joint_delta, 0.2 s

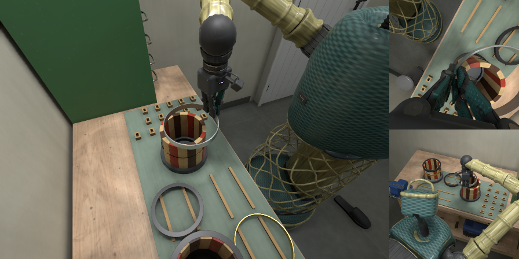R joints 119 18 80 106 118 83 -39, 595 119 235, -3 -1 -100, 84 55 -3, 5. Torso joints 590. Base. Camera 691 562 653, -6 -65 -76, -100 8 1

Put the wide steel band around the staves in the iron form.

R491520486496483501475495 B500500500
